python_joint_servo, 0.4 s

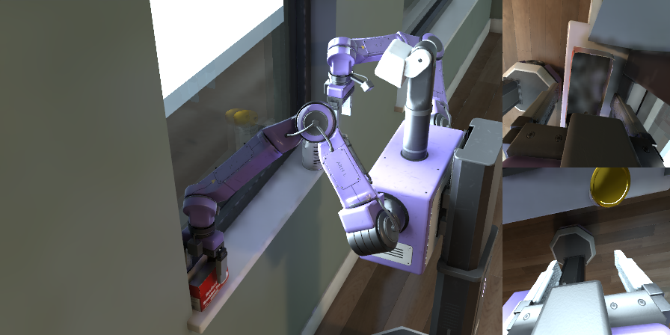R joints 149 61 71 125 87 127 -161, 328 -205 232, 0 0 -100, 0 -100 0, 94. L joints 150 -14 -30 109 44 -59 66, 461 384 68, 0 8 -100, 100 -2 0, 91. Torso joints 584. Camera -305 1462 1240, 41 -73 -55, -89 -46 -5
right.servo_j([2.596, 1.063, 1.235, 2.185, 1.511, 2.208, -2.812])
right.gripper.move(0.094)
left.servo_j([2.615, -0.238, -0.517, 1.902, 0.763, -1.037, 1.152])
left.gripper.move(0.091)
torso.move(0.584)

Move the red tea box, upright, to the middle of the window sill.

left.servo_j([2.535, -0.206, -0.489, 1.920, 0.763, -0.908, 1.092])
left.gripper.move(0.085)
